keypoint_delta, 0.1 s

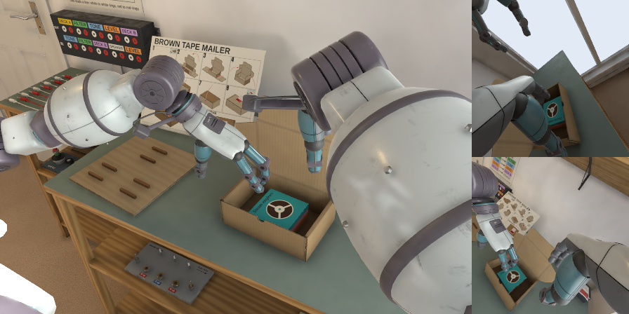R 112 383 549, 4 98 21, 21 -22 95, 65, tips 21 15 153, 29 101 155, 6 101 154. L -48 541 664, 7 98 17, -94 1 35, 117, tips 21 11 153, 30 -127 154, 6 -127 155. Base. Camera 710, -4 59 81, 100 6 0

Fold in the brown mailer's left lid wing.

R504539506521498508479502496t500504500i500495500m500495500 L488483534546504514497492472t500492500i500506500m500507500 B500500500
